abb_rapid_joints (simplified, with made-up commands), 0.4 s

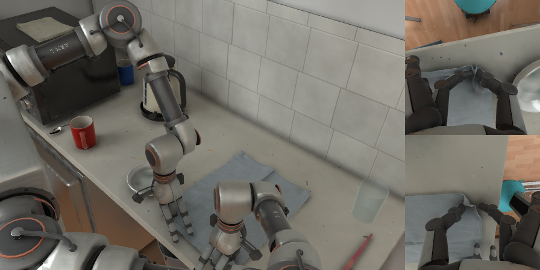R joints 87 46 -109 106 -98 71 48, 466 -219 21, 0 0 -100, -97 -24 0, 23, tips 0 -21 145, 23 102 129, 0 19 147, -23 101 130. L joints 111 -3 -140 100 -69 39 172, 412 1 17, 0 0 -100, 3 100 0, 0, tips 0 12 141, 23 -96 134, 0 -4 140, -23 -95 136. Torso joints 754. Base. Camera 108 -647 857, 43 66 -61, 84 -54 1
T_ROB_R: MoveAbsJ [87.5,45.9,-109.1,106.2,-98.0,70.6,48.3], v10, fine, tool0;
T_ROB_R: g_MoveTo 22.7;
T_ROB_R: Set_thumb [0.0,-21.1,144.7];
T_ROB_R: Set_index [23.0,102.1,129.2];
T_ROB_R: Set_middle [0.0,19.2,146.6];
T_ROB_R: Set_ring [-23.0,101.2,130.5];
T_ROB_L: MoveAbsJ [110.9,-3.5,-140.0,100.3,-69.0,38.6,172.2], v10, fine, tool0;
T_ROB_L: g_MoveTo 0.0;
T_ROB_L: Set_thumb [0.0,12.4,141.0];
T_ROB_L: Set_index [23.0,-96.1,134.4];
T_ROB_L: Set_middle [0.0,-3.9,139.5];
T_ROB_L: Set_ring [-23.0,-94.5,136.1];
Set_torso [753.9];
Set_base [0.0,0.0,0.0];

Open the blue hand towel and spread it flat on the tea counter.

T_ROB_R: MoveAbsJ [87.5,47.0,-109.3,108.2,-98.7,70.8,49.3], v30, fine, tool0;
T_ROB_R: g_MoveTo 22.2;
T_ROB_R: Set_thumb [0.0,-20.8,144.6];
T_ROB_R: Set_index [23.0,102.4,129.0];
T_ROB_R: Set_middle [0.0,19.1,146.7];
T_ROB_R: Set_ring [-23.0,103.2,128.5];
T_ROB_L: MoveAbsJ [111.6,-3.0,-139.5,100.7,-68.5,39.1,171.7], v20, fine, tool0;
T_ROB_L: Set_thumb [0.0,10.7,142.3];
T_ROB_L: Set_index [23.0,-85.6,141.3];
T_ROB_L: Set_middle [0.0,-6.0,143.0];
T_ROB_L: Set_ring [-23.0,-85.7,141.7];
